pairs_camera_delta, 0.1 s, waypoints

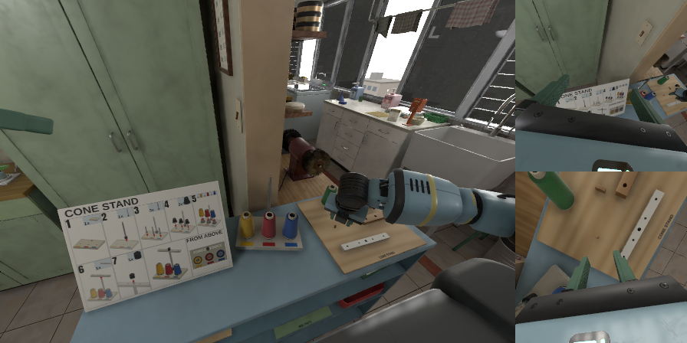R 294 169 608, 23 58 78, 81 33 -48, 43. L -341 -67 226, 9 -4 99, 99 13 -9, 110. Base. Head -17 34. Camera 603, 0 -83 -56

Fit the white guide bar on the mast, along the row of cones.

R: position x=+13 y=+6 z=+2 rotation rx=-1.7 ry=+2.7 rz=+3.7 | L: position x=+0 y=+0 z=+0 rotation rx=+0.1 ry=-0.2 rz=+0.0 | base forward=+0 left=+0 turn_left=+0.0 | head pan=+0.1 tilt=+0.0
